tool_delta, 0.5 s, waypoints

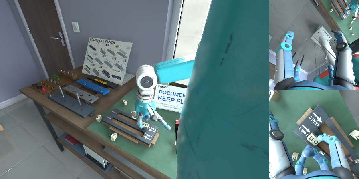R 41 398 374, 1 100 0, -87 1 49, 73, tips 0 -104 100, 21 0 123, 0 -17 79, -21 0 124. L -202 -11 104, 0 100 0, 50 0 87, 126, tips 0 73 123, 73 0 123, 0 -73 123, -73 0 123. Base. Head -60 32. Camera 466, 0 53 85, 100 0 0

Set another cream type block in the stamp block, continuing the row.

R440420484499500456499t500499500i500500500m500500500r500500500 L499500500 B500500500
